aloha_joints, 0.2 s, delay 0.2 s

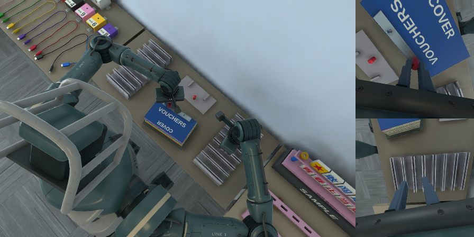R joints 78 56 -63 113 94 -104 137, 411 -235 958, -1 9 -100, 99 16 0, 31. L joints 77 24 -79 106 80 -98 131, 402 47 870, 0 0 -100, -77 64 0, 15. Torso joints 325. Base. Camera 119 -219 1807, 26 20 -95, 69 -72 4
[1.342, 0.416, -1.386, 1.855, 1.391, -1.717, 2.279, 0.13, 1.356, 0.978, -1.095, 1.964, 1.641, -1.820, 2.391, 0.28, 0.325, 0.000, 0.000, 0.000]

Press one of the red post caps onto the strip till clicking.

[1.333, 0.415, -1.395, 1.848, 1.385, -1.709, 2.274, 0.00, 1.359, 0.976, -1.095, 1.958, 1.643, -1.824, 2.389, 0.28, 0.324, 0.000, 0.000, 0.000]
